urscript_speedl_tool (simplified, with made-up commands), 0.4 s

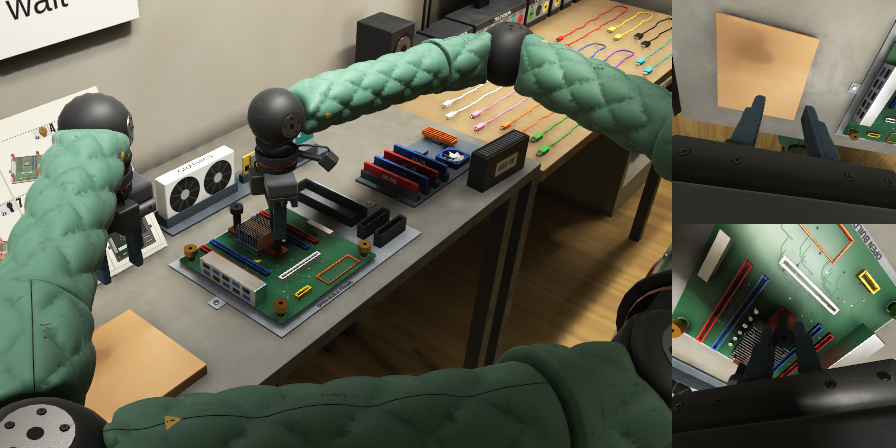R -73 746 1057, 0 100 0, 24 -1 -97, 22. L -274 649 819, 1 100 0, 65 -1 76, 42. Camera 823, 2 57 82, 100 -3 0

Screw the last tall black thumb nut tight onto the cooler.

right: speedl(in_tool([-0.001, 0.001, -0.001, 0.00, -0.01, 1.96]), a=5)
right: rq_move(255)
left: speedl(in_tool([-0.001, 0.000, 0.000, 0.00, 0.00, 0.00]), a=5)
left: rq_move(157)
